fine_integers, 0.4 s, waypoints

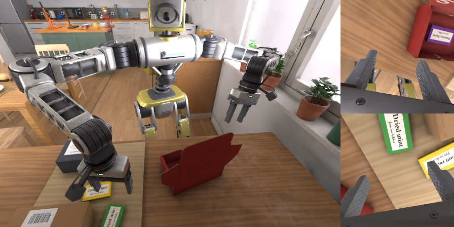R 459 -342 124, 0 0 -100, -45 -89 0, 86. L 398 142 186, 10 -27 -96, -1 -96 27, 60. Base. Camera 738 -285 564, -74 32 -59, 39 92 1
45936,-34177,12415,30544,-7343,-12,8574,39815,14196,18607,28610,89,1467,5957,0,0,0

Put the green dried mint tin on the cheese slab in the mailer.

46866,-35993,10300,30455,-7714,57,7974,39823,14201,18593,28612,89,1461,5957,8,-4,-1
